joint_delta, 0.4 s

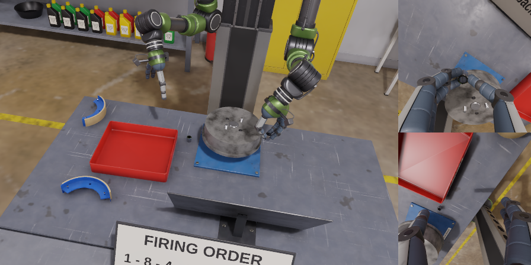R joints 33 -21 132 36 -92 121, 336 -307 1059, 0 0 -100, -83 -56 0, 126, tips 0 -75 145, 12 74 146, -12 75 147. L joints -5 6 105 33 -87 128, 520 121 1055, -1 0 -100, 46 -89 0, 9, tips 0 13 144, 12 -13 146, -12 -14 146. Torso joints 820. Base. Camera 1407 -44 1821, -74 -6 -67, -14 99 7

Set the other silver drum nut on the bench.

R499501500498499501500t500500500i500500500m500500500 L528538428426608622491t500490496i500509497m500510496 B500500500
